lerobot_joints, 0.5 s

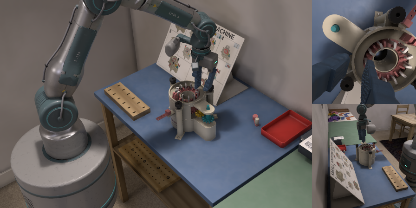R joints 16 25 102 3 55 -34, 534 -137 196, -3 5 -100, -28 96 6, 23. Torso joints 145. Base. Camera -309 -1098 1160, 43 64 -63, 79 -61 -8
{"j1.pos": 16.3, "j2.pos": 25.1, "j3.pos": 102.3, "j4.pos": 2.7, "j5.pos": 54.9, "j6.pos": -34.1, "grip.pos": 26, "t1.pos": 145.2, "forward.pos": 0.0, "left.pos": 0.0, "turn_left.pos": 0.0}

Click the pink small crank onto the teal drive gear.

{"j1.pos": 19.6, "j2.pos": 45.3, "j3.pos": 76.4, "j4.pos": 1.7, "j5.pos": 61.4, "j6.pos": -58.7, "grip.pos": 35, "t1.pos": 145.2, "forward.pos": -0.1, "left.pos": 0.0, "turn_left.pos": 0.0}
